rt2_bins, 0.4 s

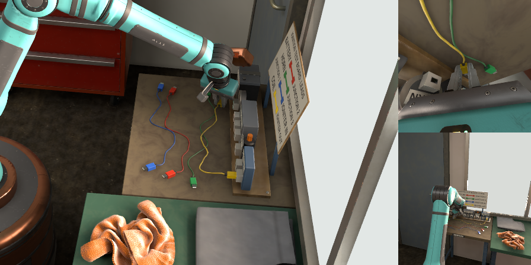R 835 155 18, 15 34 -93, -92 40 0, 15. Camera 673 -1550 1312, 5 77 -64, 99 2 10

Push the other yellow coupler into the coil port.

0 117 102 150 128 127 81 255
